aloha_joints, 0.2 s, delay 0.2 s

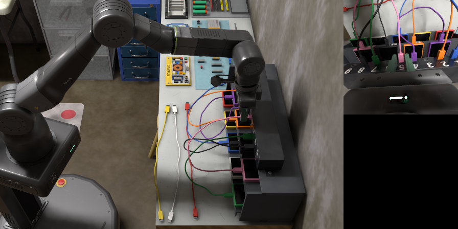R joints -26 55 45 0 76 7, 708 236 202, 7 3 -100, -32 95 0, 22. Torso joints 485. Camera 757 -610 1158, -21 62 -76, 95 32 0
[-0.446, 0.952, 0.789, -0.005, 1.326, 0.123, 0.20, 0.485]

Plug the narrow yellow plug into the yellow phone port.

[-0.448, 0.914, 0.805, -0.009, 1.342, 0.152, 0.20, 0.485]
